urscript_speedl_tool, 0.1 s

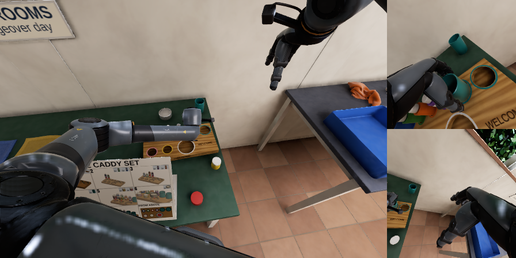R 220 235 382, 0 100 0, 28 0 96, 96, tips 17 -13 122, 29 106 123, 6 107 125, -18 107 121. L -13 653 526, -2 100 -1, 19 0 -98, 79, tips 16 1 124, 28 -94 125, 6 -94 125, -13 -41 66. Base. Head 16 52. Camera 732, 0 79 62, 100 0 0

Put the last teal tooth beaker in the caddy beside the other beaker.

speedl(in_tool([0.000, 0.000, 0.000, 0.00, 0.00, 0.00]), a=5) # right
rq_move(0) # right
set_thumb([0.000, 0.000, 0.000]) # right
set_index([0.000, 0.000, 0.000]) # right
set_middle([0.000, 0.000, 0.000]) # right
set_ring([0.000, 0.000, 0.000]) # right
speedl(in_tool([0.001, -0.002, -0.036, 0.00, 0.00, 0.00]), a=5) # left
rq_move(45) # left
set_thumb([0.000, 0.000, 0.000]) # left
set_index([0.000, 0.000, 0.000]) # left
set_middle([0.000, 0.000, 0.000]) # left
set_ring([0.000, 0.000, 0.000]) # left
set_base([0.000, 0.000, 0.00])
set_head([0.00, 0.00])
